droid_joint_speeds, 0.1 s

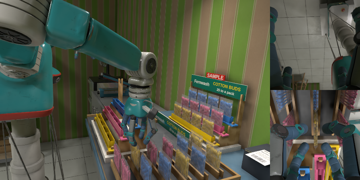R joints 79 108 -91 117 -80 70 73, 337 -497 124, 1 0 -100, -64 77 0, 34, tips 0 -24 123, 24 0 123, 0 24 123, -23 0 123. L joints 97 80 -58 122 -59 103 18, 332 269 322, 0 0 -100, 62 -78 0, 126, tips 0 73 123, 73 0 123, 0 -73 123, -73 0 123. Torso joints 441. Base. Camera 108 -936 372, 43 88 -21, 90 -43 3

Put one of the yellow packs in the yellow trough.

[-0.04, -0.02, -0.02, 0.04, -0.04, -0.06, 0.06, 0.75, 0.000, 0.031, 0.000, -0.029, 0.000, 0.001, 0.000, -0.029, -0.004, 0.025, 0.000, -0.001, 0.00, 0.00, 0.00, 0.00, 0.00, 0.00, 0.00, 0.00, 0.000, 0.000, 0.000, 0.000, 0.000, 0.000, 0.000, 0.000, 0.000, 0.000, 0.000, 0.000, 0.000, 0.000, 0.000, 0.00]
